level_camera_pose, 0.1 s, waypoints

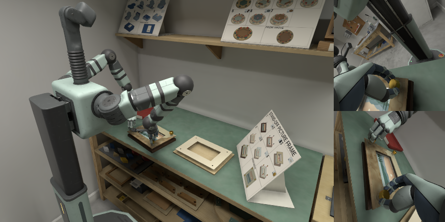R -89 687 1022, 0 100 0, 16 0 99, 19, tips 13 23 104, 20 54 105, 5 54 105, -8 34 49. L -236 686 1180, -1 100 1, -5 -1 100, 19, tips 12 -23 104, 20 -54 105, 6 -54 105, -9 -35 48. Base. Camera 1617, 0 43 90, 100 1 0
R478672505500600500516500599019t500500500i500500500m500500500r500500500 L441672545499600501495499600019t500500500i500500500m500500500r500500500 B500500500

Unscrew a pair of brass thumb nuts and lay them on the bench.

R478672505500600501489499599004t501515496i499492498m500493498r500501499 L441671545499600501467499594005t503484495i498508497m500508497r500499499 B500501500
